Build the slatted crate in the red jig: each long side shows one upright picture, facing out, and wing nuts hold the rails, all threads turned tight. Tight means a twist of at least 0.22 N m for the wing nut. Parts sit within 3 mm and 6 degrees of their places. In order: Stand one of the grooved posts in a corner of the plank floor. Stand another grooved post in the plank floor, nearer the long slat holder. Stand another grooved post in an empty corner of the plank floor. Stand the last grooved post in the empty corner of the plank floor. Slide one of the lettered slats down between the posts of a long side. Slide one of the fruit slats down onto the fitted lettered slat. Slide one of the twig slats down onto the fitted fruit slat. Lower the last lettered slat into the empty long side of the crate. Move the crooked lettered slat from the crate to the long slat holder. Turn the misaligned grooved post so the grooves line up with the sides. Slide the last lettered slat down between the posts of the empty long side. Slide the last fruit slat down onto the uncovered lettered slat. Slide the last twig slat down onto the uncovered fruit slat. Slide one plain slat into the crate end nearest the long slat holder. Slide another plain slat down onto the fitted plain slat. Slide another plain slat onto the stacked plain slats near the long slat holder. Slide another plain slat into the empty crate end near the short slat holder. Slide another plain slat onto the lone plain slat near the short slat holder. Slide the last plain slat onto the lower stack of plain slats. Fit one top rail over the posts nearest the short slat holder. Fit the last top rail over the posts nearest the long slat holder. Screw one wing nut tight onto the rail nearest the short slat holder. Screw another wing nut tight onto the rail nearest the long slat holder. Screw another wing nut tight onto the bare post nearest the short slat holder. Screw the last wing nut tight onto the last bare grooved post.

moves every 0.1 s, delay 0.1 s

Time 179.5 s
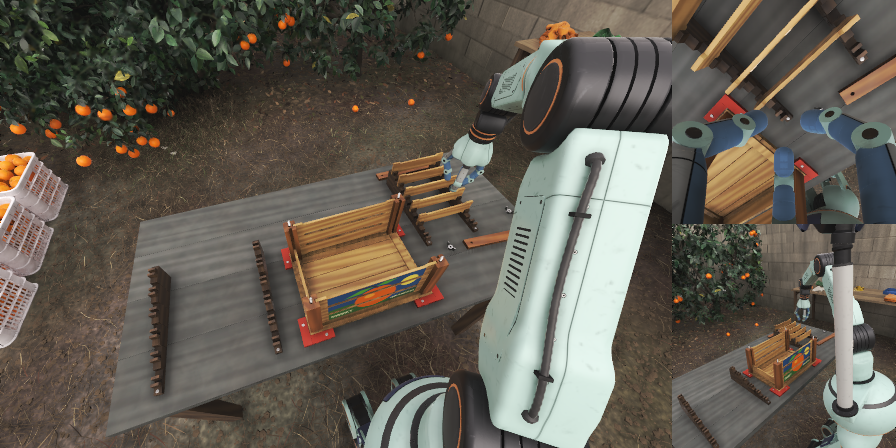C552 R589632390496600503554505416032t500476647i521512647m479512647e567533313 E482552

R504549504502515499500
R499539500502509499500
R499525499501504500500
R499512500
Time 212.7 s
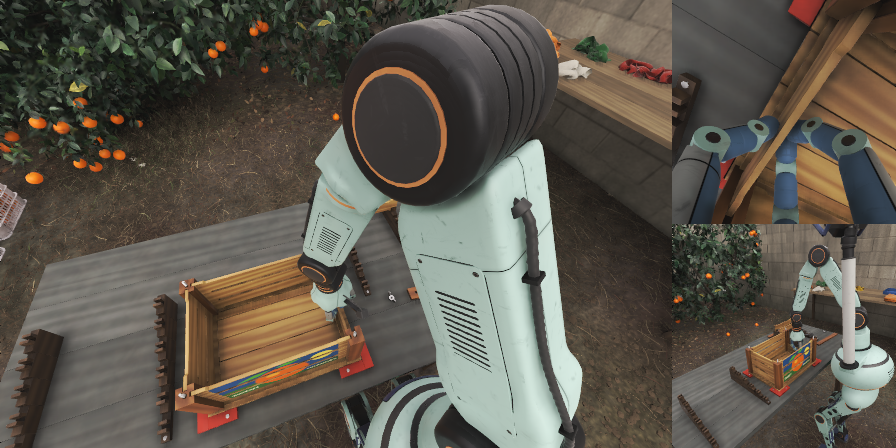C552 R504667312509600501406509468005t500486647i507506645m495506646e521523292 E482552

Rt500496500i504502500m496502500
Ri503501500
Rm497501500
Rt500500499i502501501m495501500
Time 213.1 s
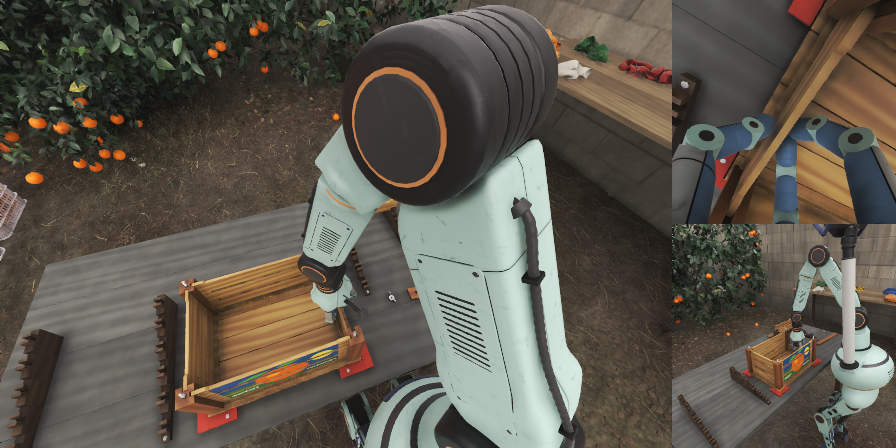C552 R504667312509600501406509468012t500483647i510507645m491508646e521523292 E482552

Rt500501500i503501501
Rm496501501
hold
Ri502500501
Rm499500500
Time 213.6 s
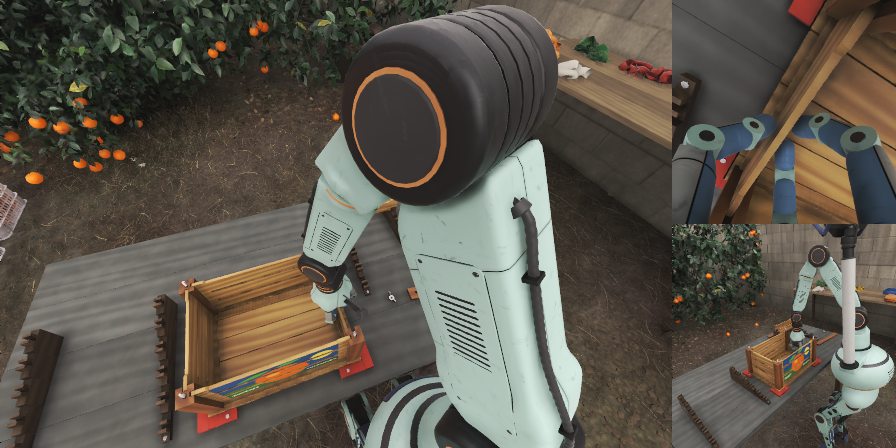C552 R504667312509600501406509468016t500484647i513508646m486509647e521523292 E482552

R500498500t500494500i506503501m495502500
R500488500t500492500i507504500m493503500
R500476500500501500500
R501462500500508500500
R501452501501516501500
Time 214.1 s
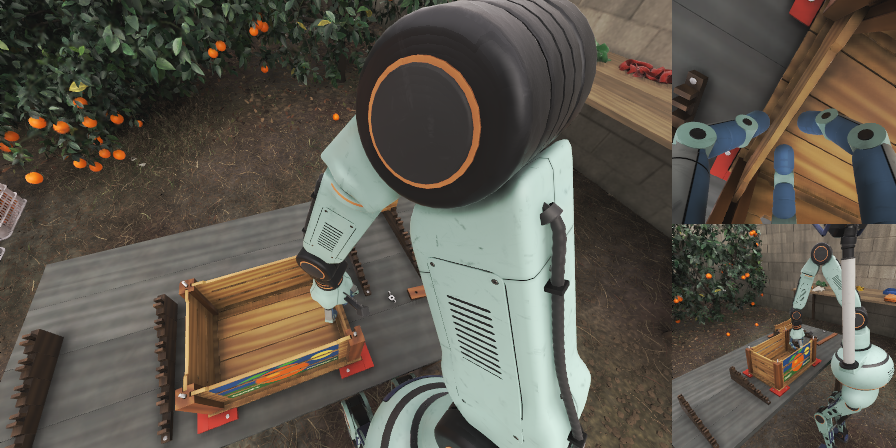C552 R504660312509600501405509470030t500476647i520512647m480511647e527517285 E482552

R503447507501524501500
R506448517500529501500
R511460533500533501500
R516476546500534501500
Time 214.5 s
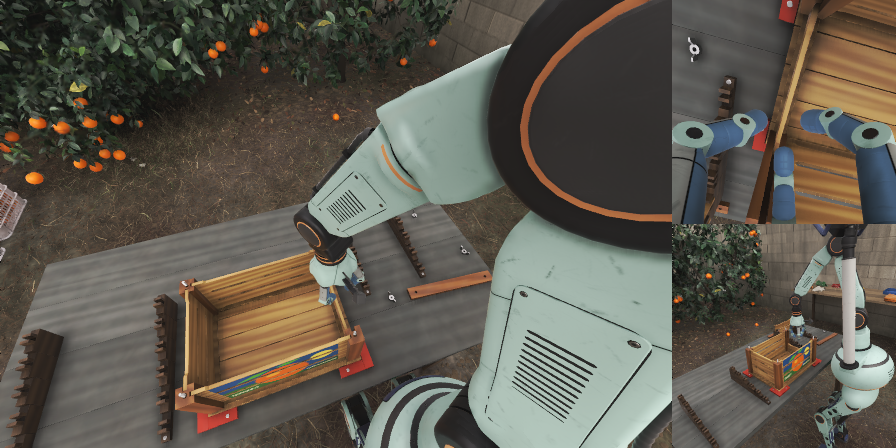C552 R505638317507600499401507507032t500476647i521512647m479512647e539510274 E482552

R518492555500531501500
R519504557500527500500
R519510557500525500500
R519510557501524500500
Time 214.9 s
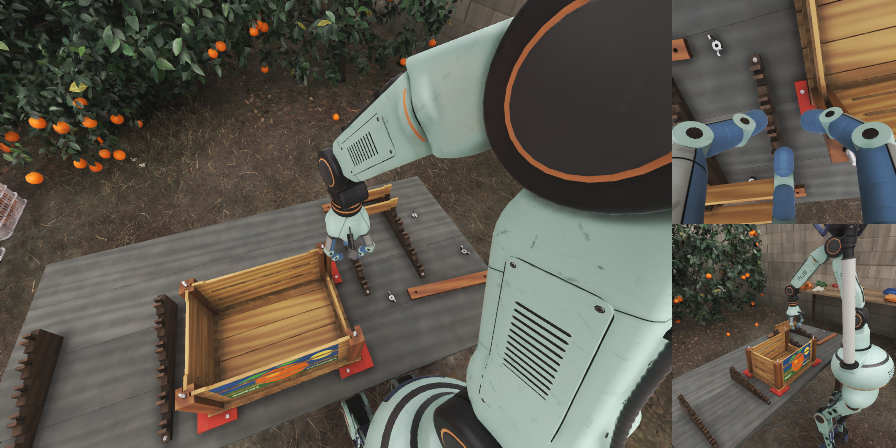C552 R513635340505600496413507550032t500476647i521512647m479512647e538515287 E482552

R520510557501524499500
R519510556501524499500
R519511557501525500500
R519510556500524500500
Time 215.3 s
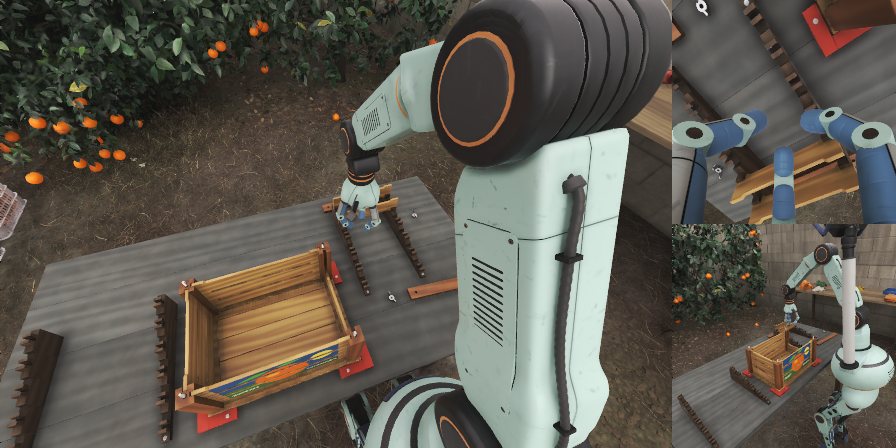C552 R520639362504600494434507574032t500476647i521512647m479512647e537523300 E482552

R518510553500523499500
R515509545501520499500
R510511530501513499500
R505511515501506500500
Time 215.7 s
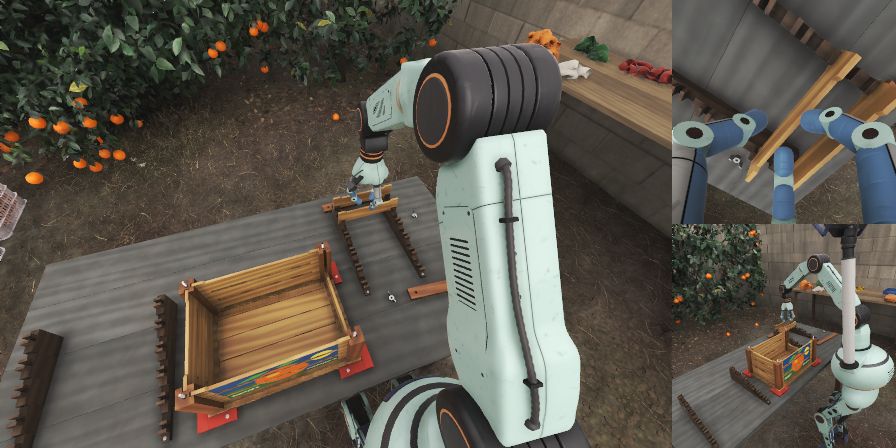C552 R527643384502600492463508592032t500476647i521512647m479512647e539536315 E482552

R502508506501503500500
hold
hold
R500500500
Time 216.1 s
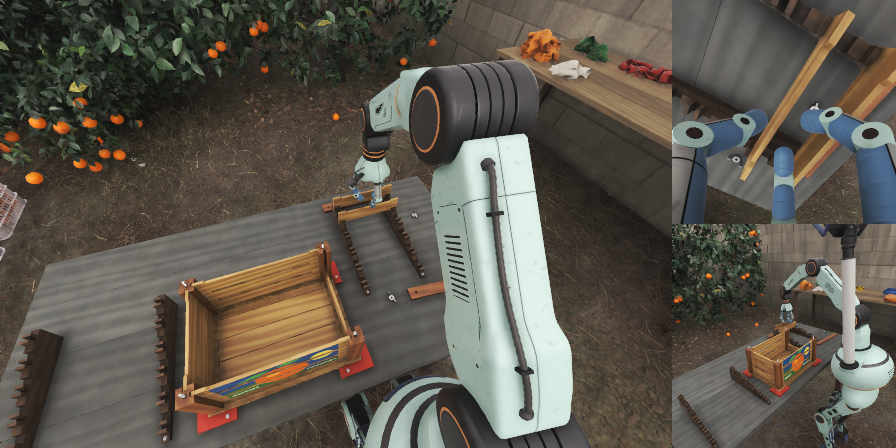C552 R528646388502600493468508595032t500476647i521512647m479512647e540539319 E482552

R500501500t500506500i496497500m505497500
R500508500
R500515500t500506500i496497500
R500518500t500506500i495498500m505497500
R500517500t500506500i495498500m505497500
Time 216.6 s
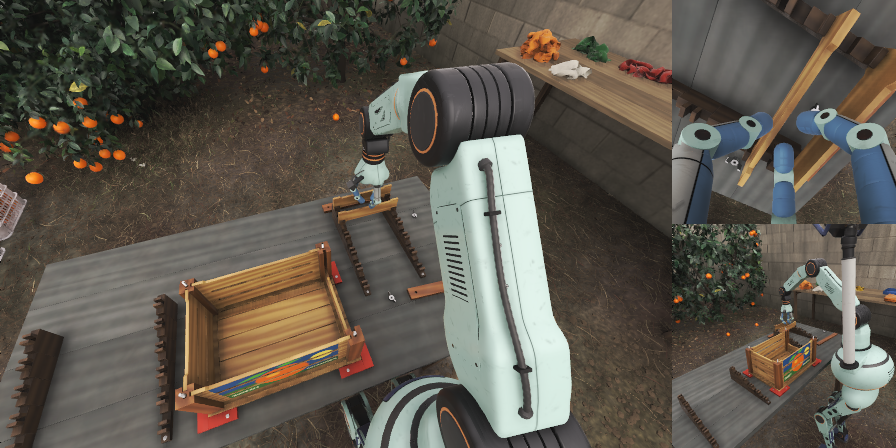C552 R528649388502600493468508595023t500481647i518510647m484509647e539541320 E482552

R500515500t500506500i495498500m505497500
R500513500t500506500i495497500m505497500
R500507500t500501500i495497500m505497500
Rt500500499i495497500m501499499
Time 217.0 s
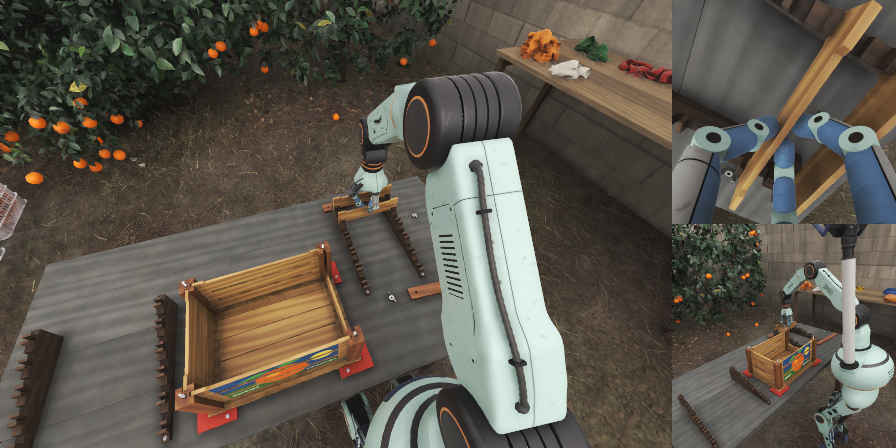C552 R528656388502600493468508595011t500487648i512508647m489507647e539544323 E482552

Ri495496500
Ri494496499
Ri494496499
Rt500507497i493495495m506496497
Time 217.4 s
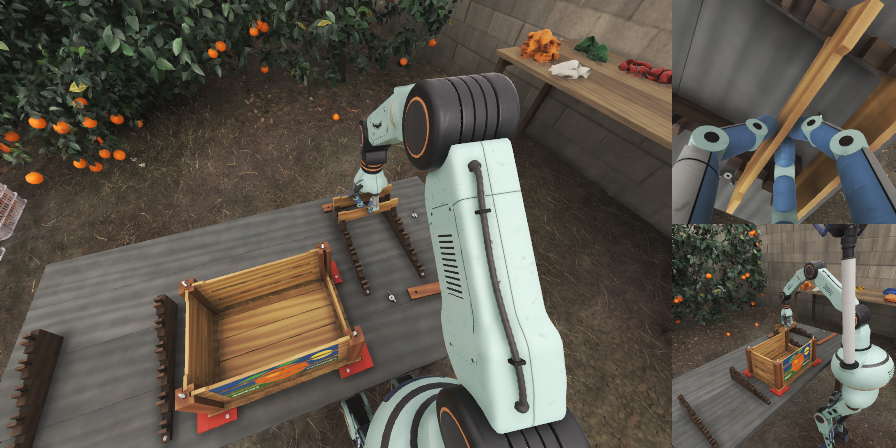C552 R528656388502600493468508595009t500485647i508506648m490507646e539544323 E482552

Rt500512494i489492491m512492493
Rt500515493i485490488m516490490
R500498500500499500500t500514493
R500487500500498500500
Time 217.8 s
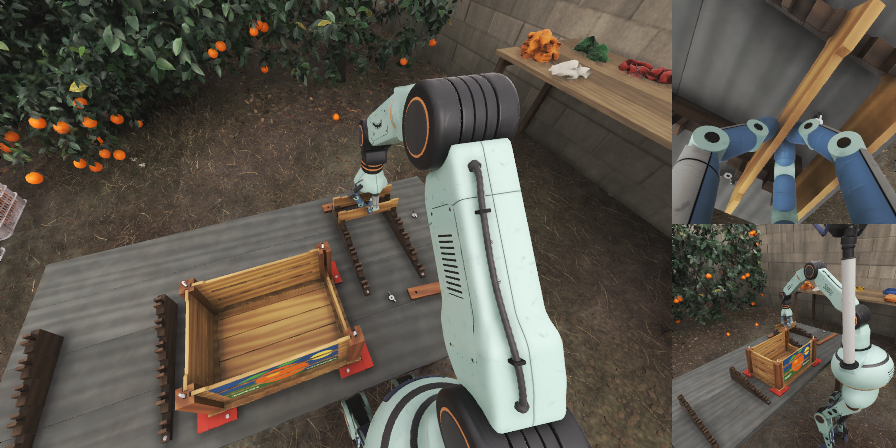C552 R528656388502600493468508595003t500487647i505505646m493505645e539544323 E482552

R498476496500495500500i487490490
R493471480501486500500
R488472463501476501500
R483473451500471501500
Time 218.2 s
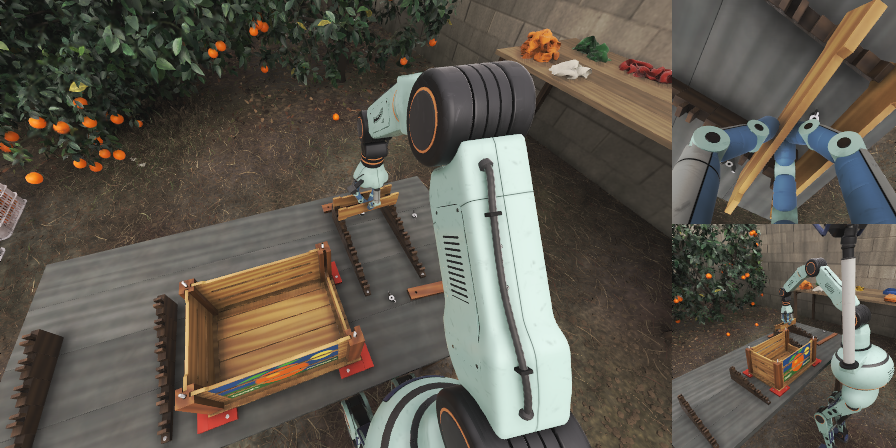C552 R526647382503600494454506589003t500487647i505505646m493505645e538533313 E482552

R481476446500469500500
R481478444500469500500
R481478444500469500500
R481478444499470500500
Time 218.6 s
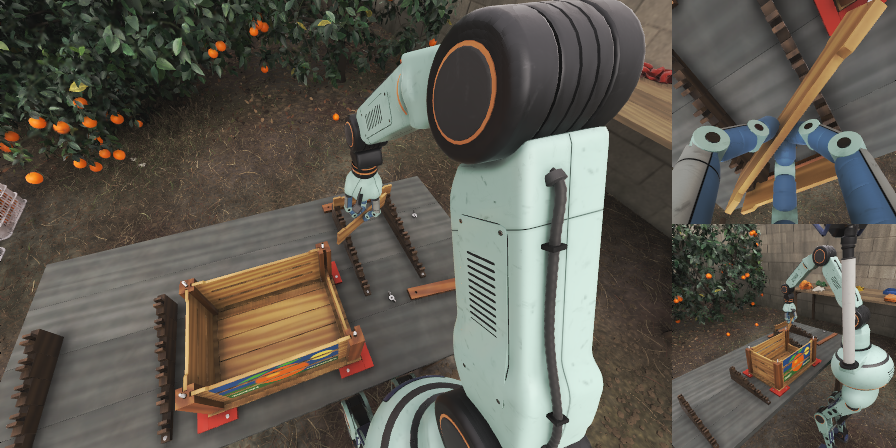C552 R519636360504600497420505559003t500487647i505505646m493505645e538519293 E482552

R481478444499470500500
R481478444499469500500
R481478444499469499500
R482478445499470499500
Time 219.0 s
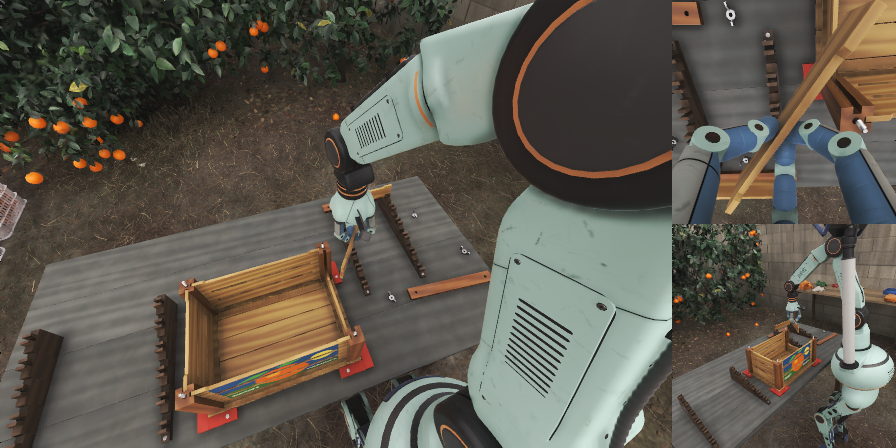C552 R511627335505600500402505517003t500487647i505505646m493505645e542510273 E482552

R482480447499471499500
R485488455498473499500
R489499468498477499500
R493509483499486499500
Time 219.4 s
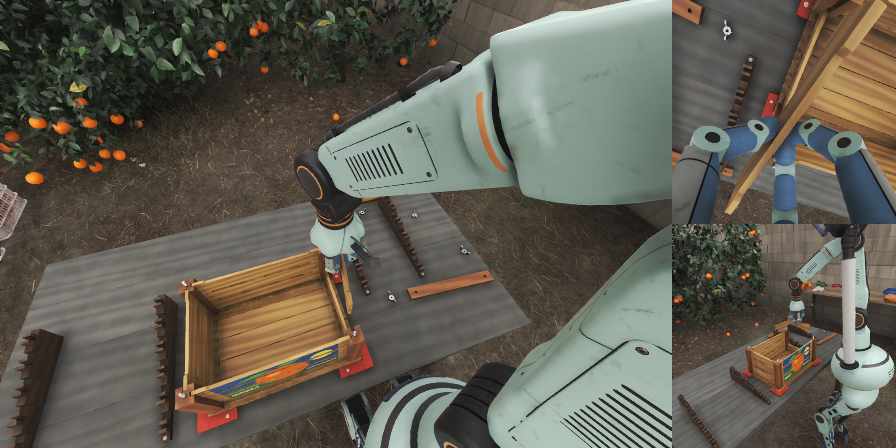C552 R505620317507600502402507480003t500487647i505505646m493505645e547507263 E482552

R497515494499494500500
R499516500
R500514501
R500509500
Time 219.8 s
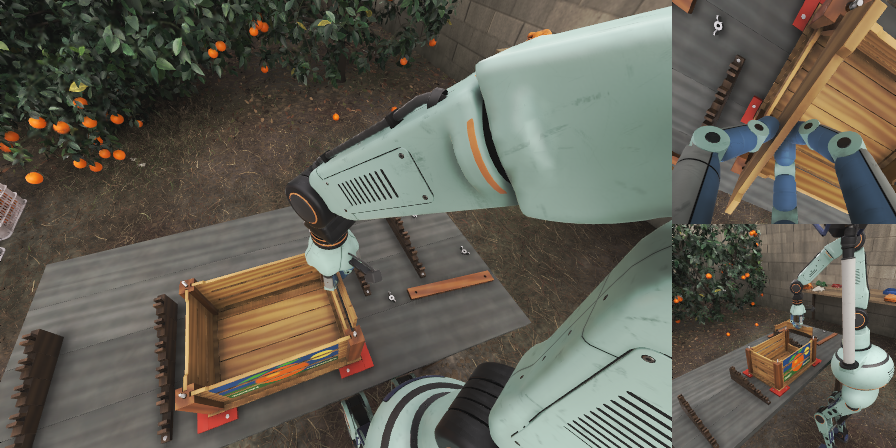C552 R504626312507600502406507467003t500487647i505505646m493505645e545507264 E482552

hold
hold
hold
R500501500501499499500
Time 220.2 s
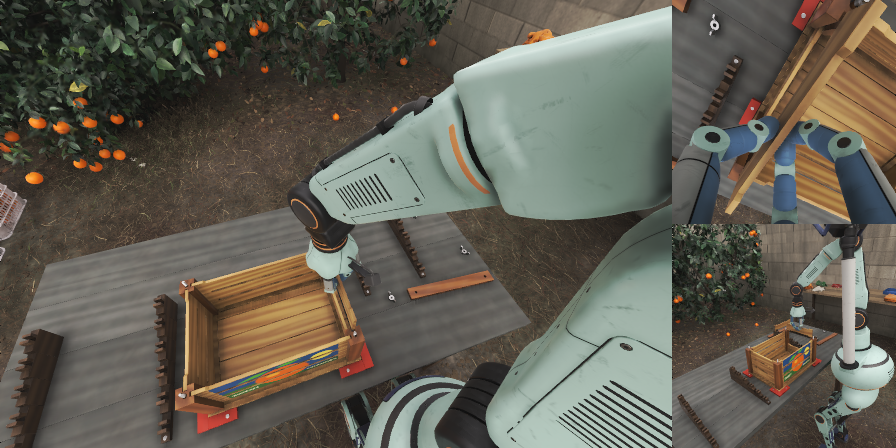C552 R504628312507600501406507468003t500487647i505505646m493505645e545508265 E482552

R499503499502499499500
R499505499501500499500
R500507500
R500507501
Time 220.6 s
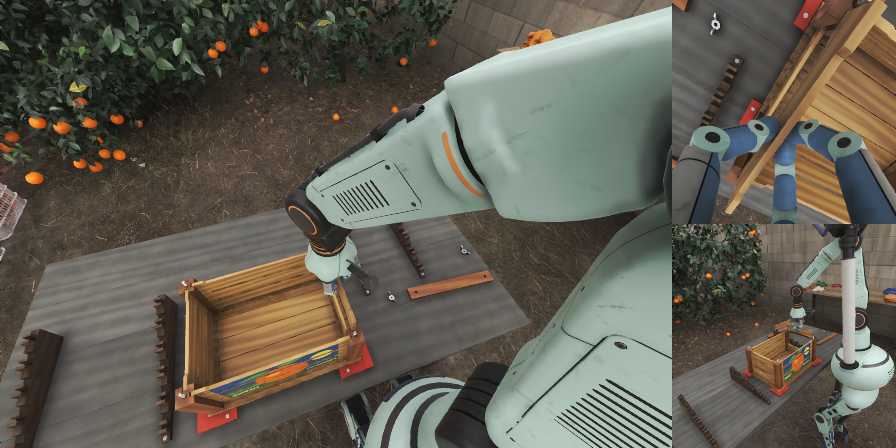C552 R503630312508600503406509467003t500487647i505505646m493505645e544508266 E482552

R501506500
R501504500
hold
R500500500
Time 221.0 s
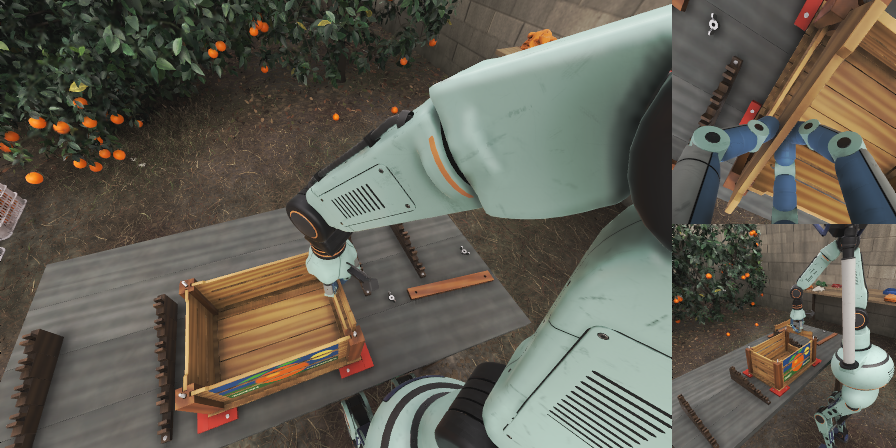C552 R504632312508600503406509467003t500487647i505505646m493505645e543508267 E482552

hold
R500502500
R500512500
R500524500
R500533500501500499500
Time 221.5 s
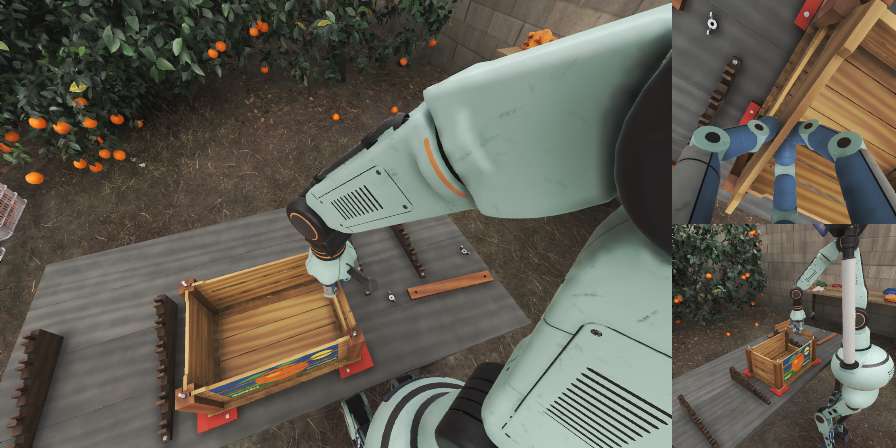C552 R503634312508600503406509467003t500487646i505505646m493505645e542509268 E482552

R500536500
R500533499
R500527500t500514493
R500520500
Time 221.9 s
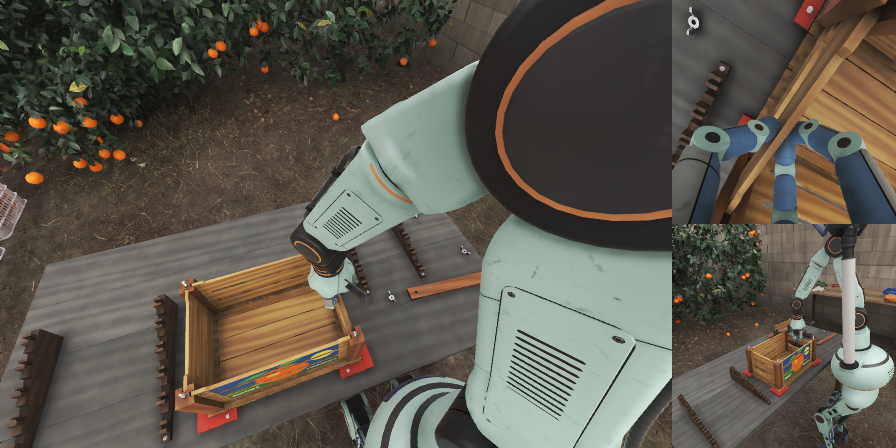C552 R504650312509599504406510467003t500487647i505505646m493505645e531514279 E482552

R500514500
hold
R500502500
hold
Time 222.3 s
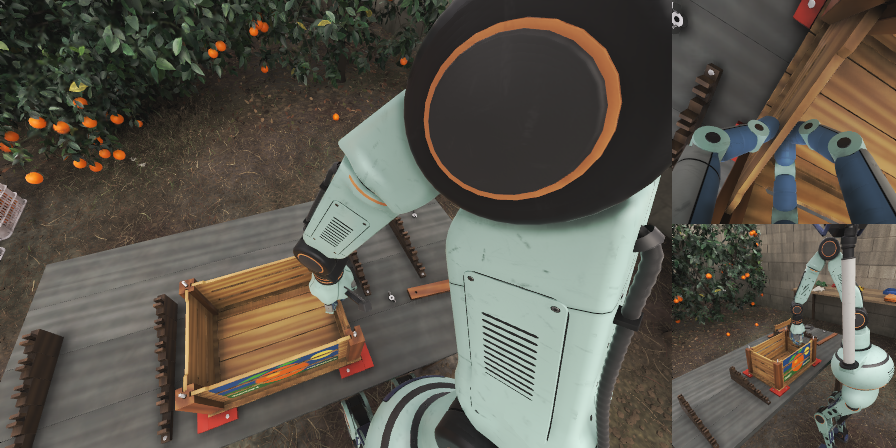C552 R504654312509600504406510467003t500487646i505505646m493505645e529516282 E482552

hold
Rt500510495i490492493m510493494
Rt500504498i496497498m504498498
Rt500499500i501501500m499501500
Rt500497500i503502500m497502500
Rt500496500i504502500m496502500
hold
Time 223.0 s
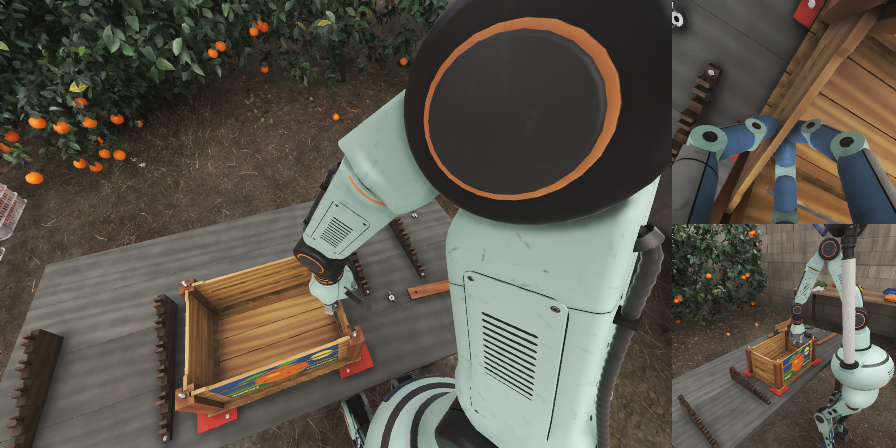C552 R504655312509600504406510467008t500485647i507507646m491507645e529516282 E482552

hold
Rt500501500i505502500m497501501
Rt500501500i505501500
Rm497501501
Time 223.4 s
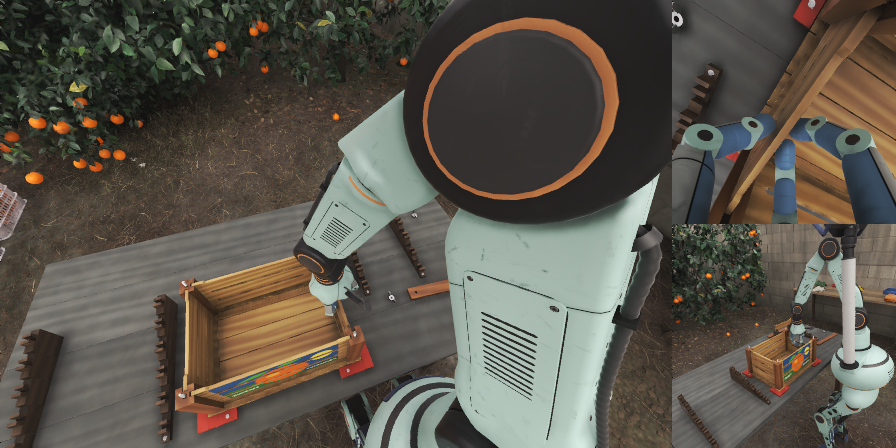C552 R504655312509600504406510467014t500483647i510508646m488508646e529516282 E482552

Ri503500501
hold
hold
R500487500t500493500i507504500m493503500
R500473500500501500500
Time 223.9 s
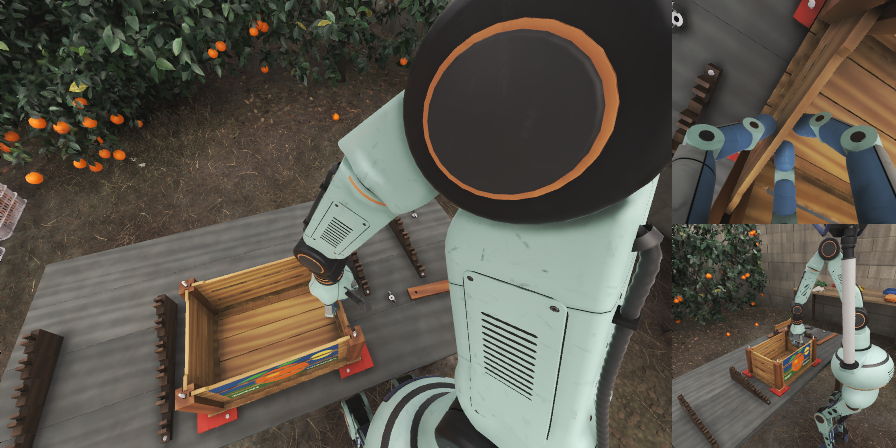C552 R504654312509599504406510467017t500483647i514509647m486509646e530515281 E482552

R501461503500510501500
R503455510500519501500
R507458526500527502500t500499500
R510468542500533502500
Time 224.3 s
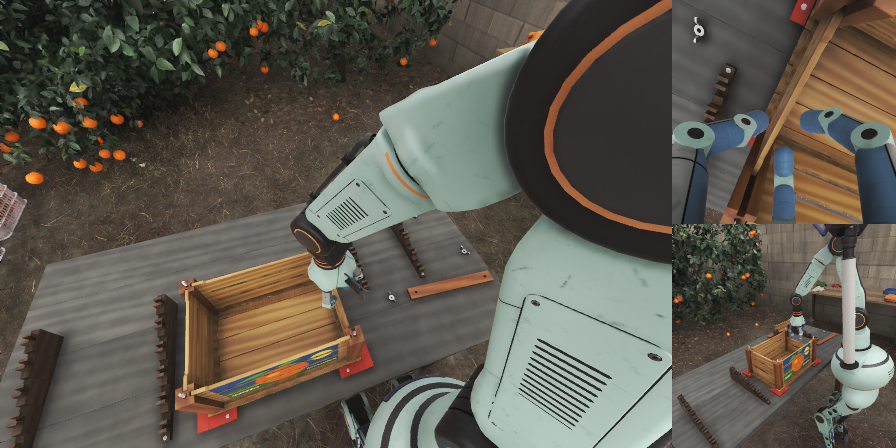C552 R504637315508600503401509486031t500477647i521512647m480511646e540510271 E482552

R512485553500532501500
R513500557500528501500
R515506560500526501500
R515508560501525501500
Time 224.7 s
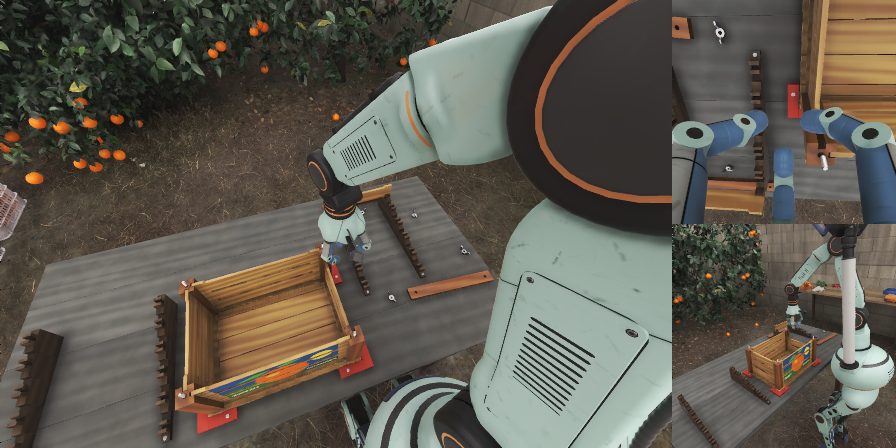C552 R509631334506600499404506526032t500476647i521512647m479512646e539512279 E482552

R514509558501525500500
R514509559500525500500
R514509559500525500500
R514509559501524500500
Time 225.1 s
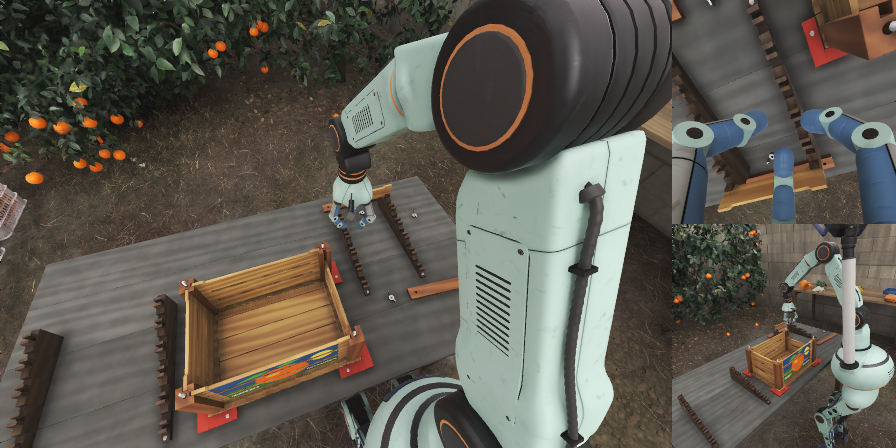C552 R515635360505600496420506560032t500476647i521512647m479512646e536521297 E482552

R514508558501524500500
R514508558500525500500
R513508554500523499500
R511508548500520499500
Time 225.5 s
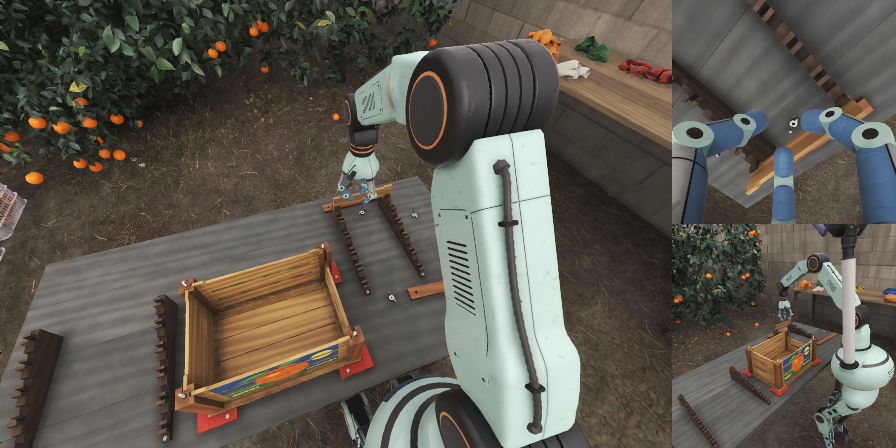C552 R521638388503600493452507587032t500476647i521512647m479512646e537540319 E482552

R507510532501514500500
R504512517501507500500
R501507507501503500500
R500502502
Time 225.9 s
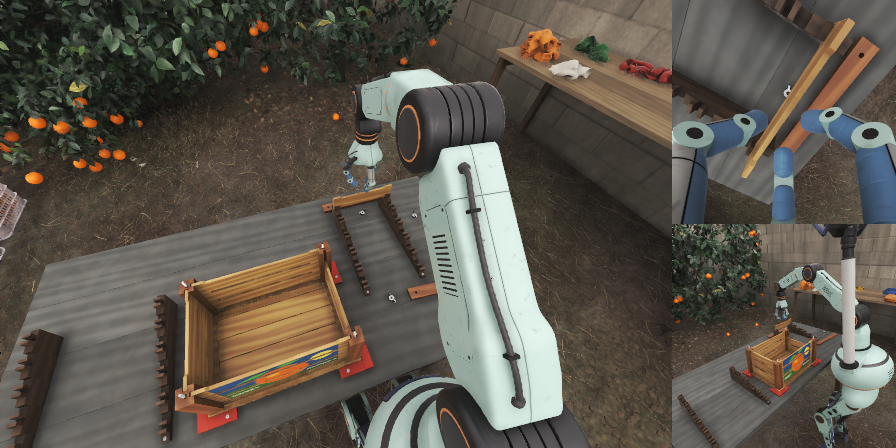C552 R524642400502600492467508594032t500476647i521512647m479512646e538548325 E482552

R500500500
hold
R500501500t500505500i496497500m504498500
R500508500
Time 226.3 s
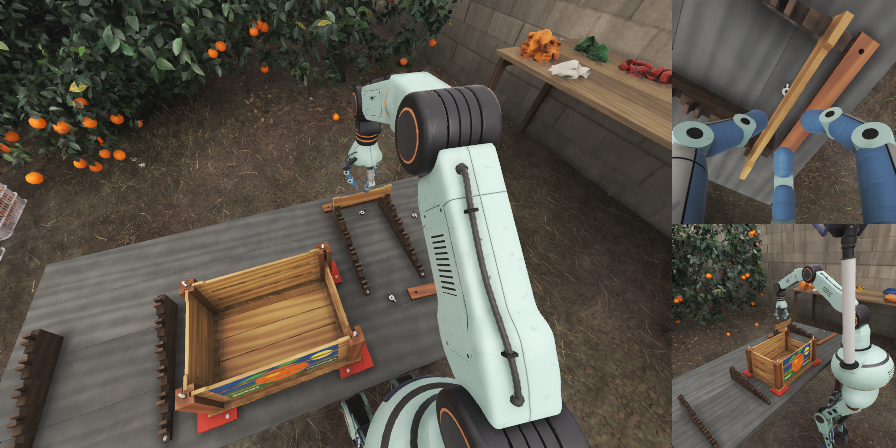C552 R524643401502600493468507595032t500476647i521512647m479512646e538549326 E482552

R500515499t500505500i496497500
R500518500500499500500t500505500i495497500m504498500
R500518500t500505500i495498500m504498500
R500515500t500505500i495498500m504498500
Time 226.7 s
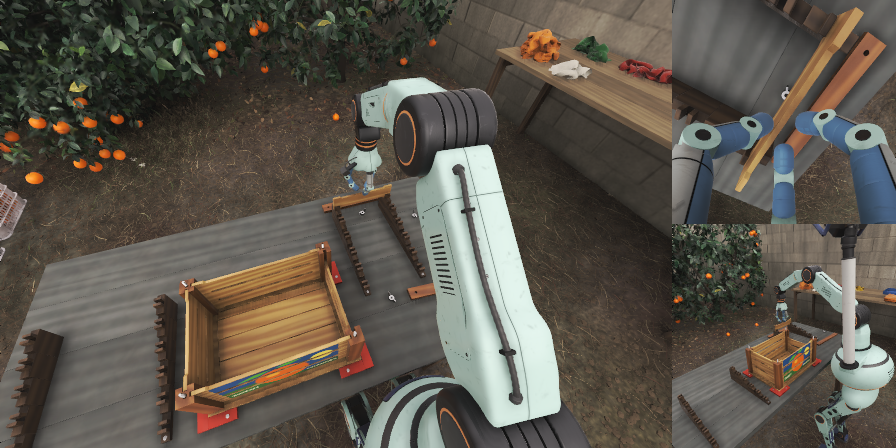C552 R524649401502600493468507594020t500483647i516509647m484509646e537551327 E482552

R500512500t500505500i495497500m504498500
R500507500t500505500i495497500m504498500
R500502500t500501500i495497500m504498500
Ri495496499m500499500
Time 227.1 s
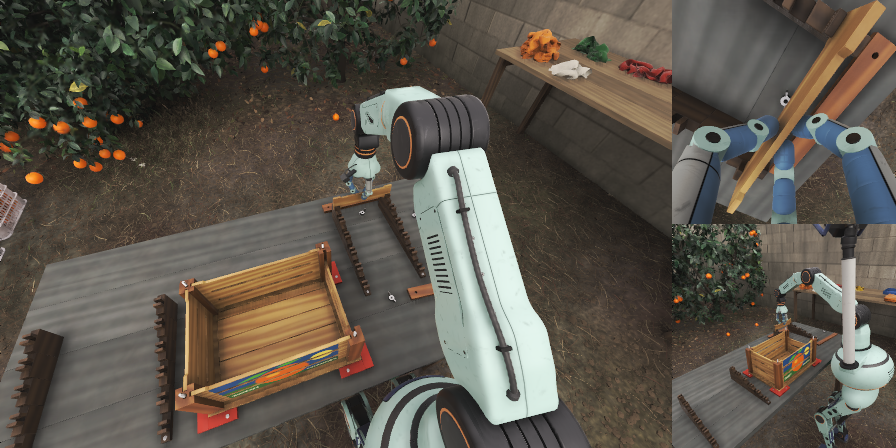C552 R524653401502600493468507594011t500487648i511507647m488508647e537553328 E482552

Ri494495499m499500500
Ri494495499
Rt500507497i494495496m506496497
Rt500512494i489492491m513492493
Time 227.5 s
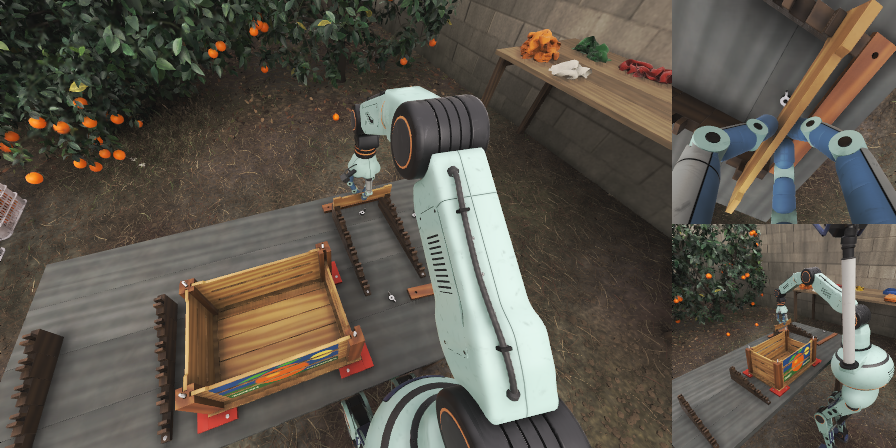C552 R524653401502600493468507594009t500486648i507506648m488507647e537553328 E482552

Rt500516492i484489488m517490490
R500498500i486490489
R500488500500499500500m512492492
R500475497500496500500m512492492
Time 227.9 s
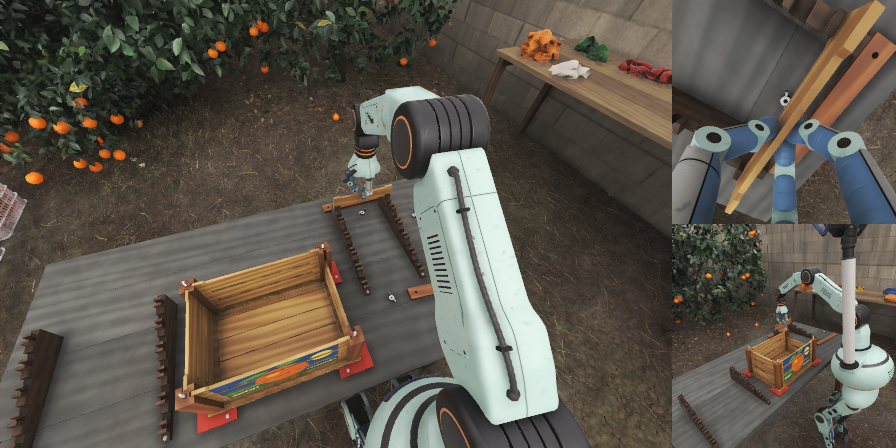C552 R524652400502600493467507594003t500488647i505505646m493505645e537552327 E482552

R497466486500486500500
R493463472501477501500
R489470457501474501500
R487479447500473500500
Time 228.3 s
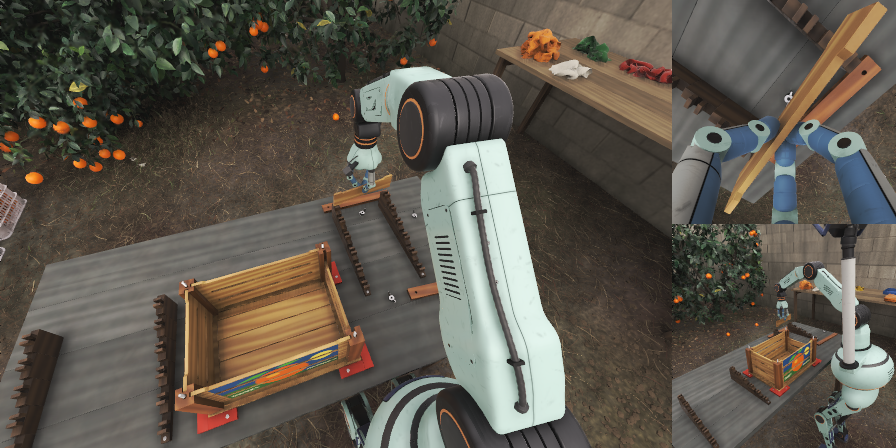C552 R523640394502600494450506586003t500488647i504505646m493505645e537542320 E482552

R486484443500473500500
R486486442500474500500
R486486441499474500500
R486486442499474499500
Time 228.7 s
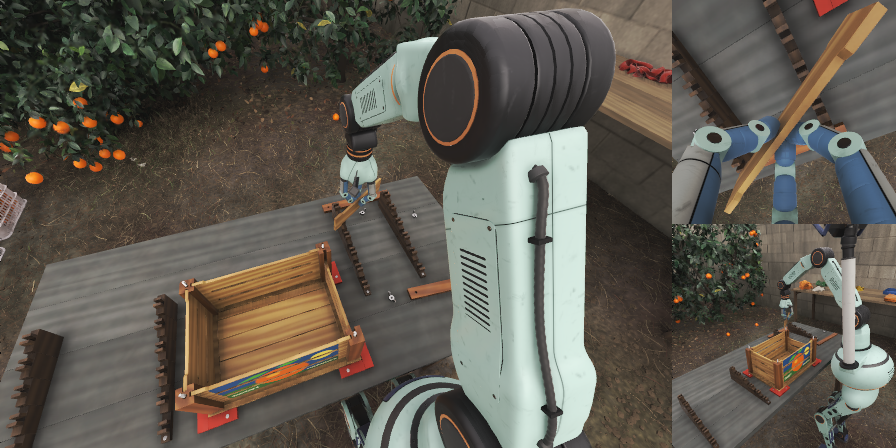C552 R516631368504600498417504556003t500488647i504505646m493505645e537521297 E482552

R486485442499474499500
R486485442499474499500i488489491
R485485442499474500500
R486486442499474499500
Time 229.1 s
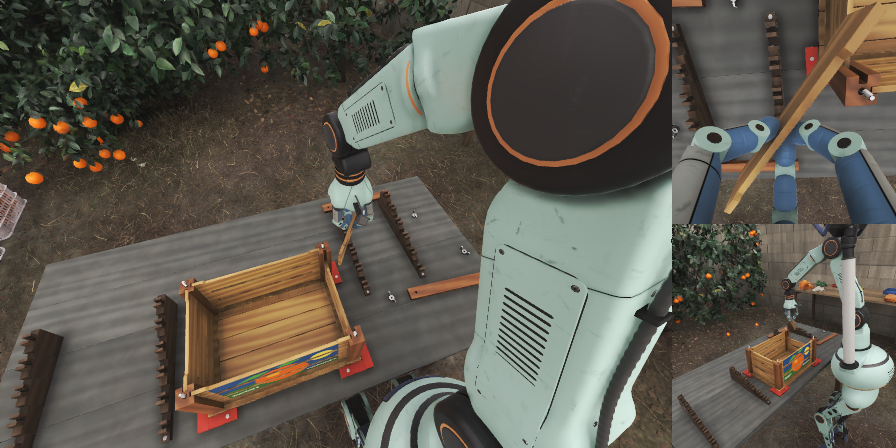C552 R511625342506600500402506520003t500488647i504505646m493505645e540511277 E482552

R486486442499474499500
R486487445499475499500
R488495455498478499500
R492504468498481499500
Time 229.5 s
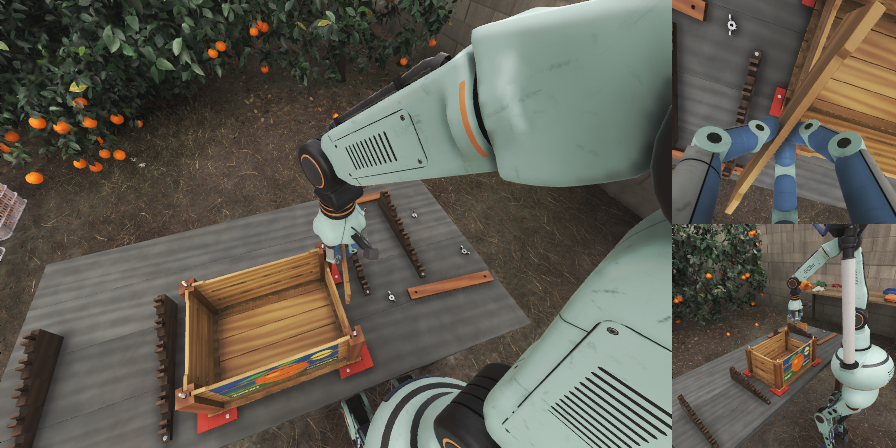C552 R505620318507600502402507482003t500488647i505505646m493505645e548507262 E482552

R495511483498488500500
R498515495499495500500
R499516500
R500515501
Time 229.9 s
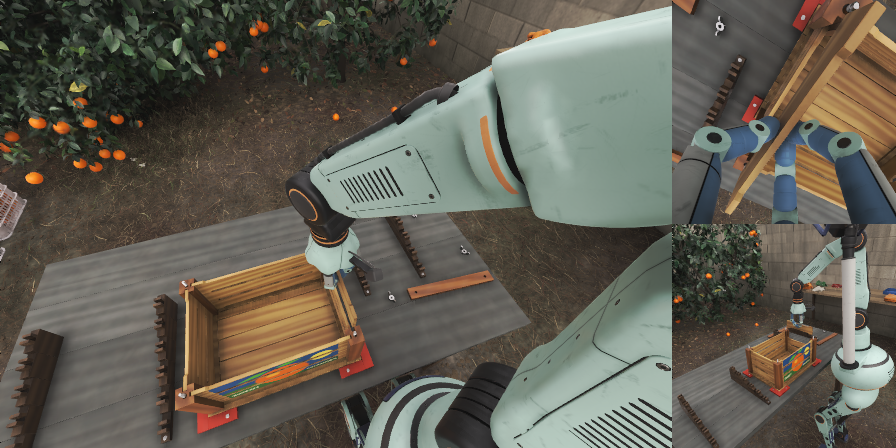C552 R504625312507600502406507467003t500488647i505505646m493505645e546507263 E482552

R500509500
hold
hold
hold
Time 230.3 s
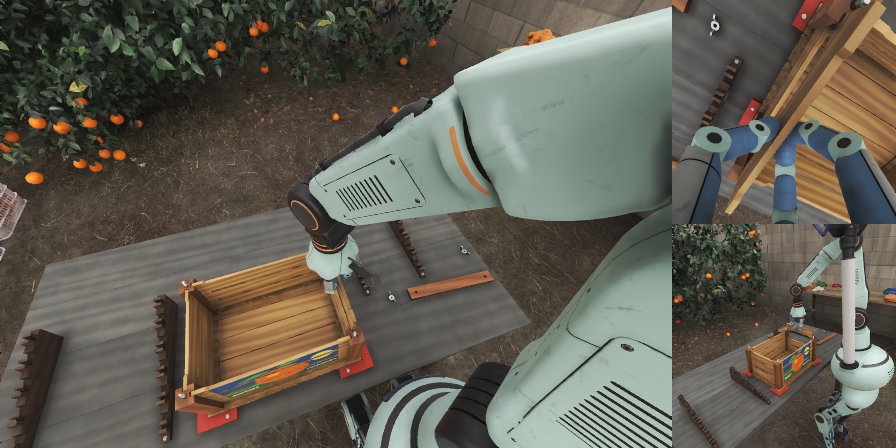C552 R504628312507600502406507467003t500488647i505505646m493505645e545508265 E482552

R500501500501500499500
R499502500
R499504500500499499500
R500506501
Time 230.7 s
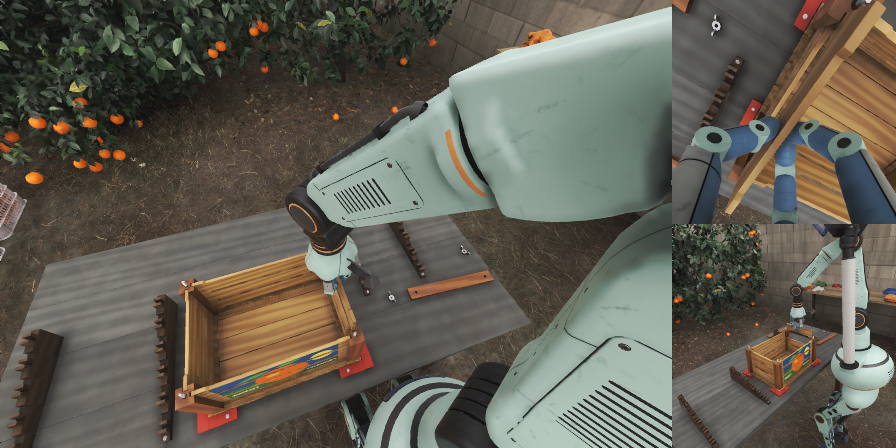C552 R504629312508600502406509467003t500488647i505505646m493505645e544508265 E482552

R500507501
R500506500
R500504499
hold
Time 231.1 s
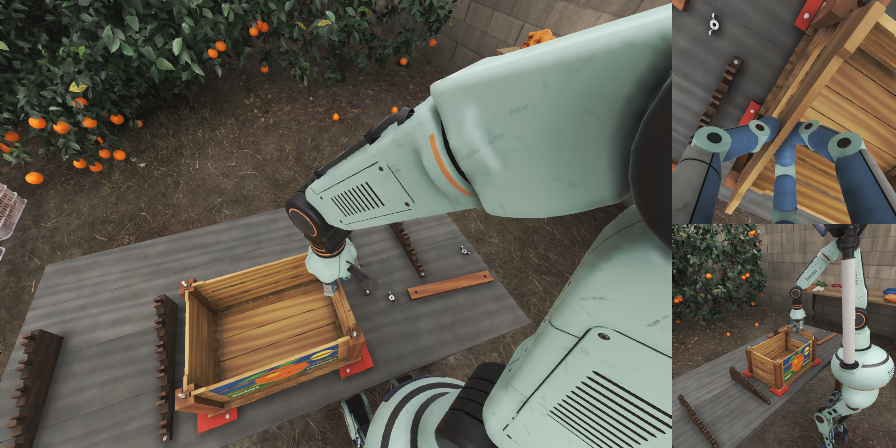C552 R504631312509600502406509467003t500488647i505505646m493505645e543508267 E482552

R500500500
hold
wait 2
R500509500
R500518500
